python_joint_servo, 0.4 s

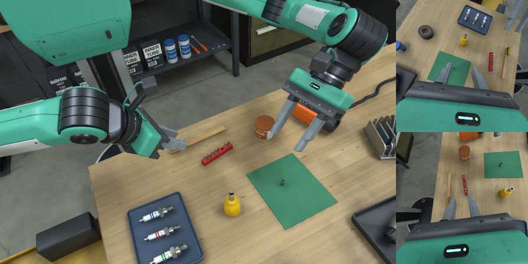R joints 74 12 -74 84 -82 68 -40, 574 148 996, -17 63 -76, 97 26 0, 30. L joints 57 53 -41 82 100 -84 125, 674 354 1008, 17 -62 -76, -96 -27 0, 50. Torso joints 636. Camera 978 110 1429, -68 15 -72, 33 94 -12
right.servo_j([1.296, 0.215, -1.290, 1.472, -1.435, 1.184, -0.691])
right.gripper.move(0.030)
left.servo_j([0.989, 0.933, -0.718, 1.423, 1.752, -1.463, 2.183])
left.gripper.move(0.050)
torso.move(0.636)

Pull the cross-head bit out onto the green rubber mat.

finish()
